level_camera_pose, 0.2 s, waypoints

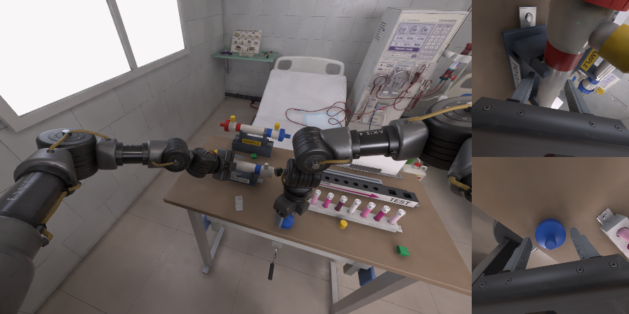R 167 545 323, 0 100 1, 80 0 60, 70. L 15 514 531, 61 58 54, 20 -77 60, 54. Base. Camera 578, 0 66 75, 100 0 0
R542636331500600501580500560070 L504629383561558554520423560054 B500500500

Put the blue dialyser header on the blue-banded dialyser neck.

R542640331500600499580500560070
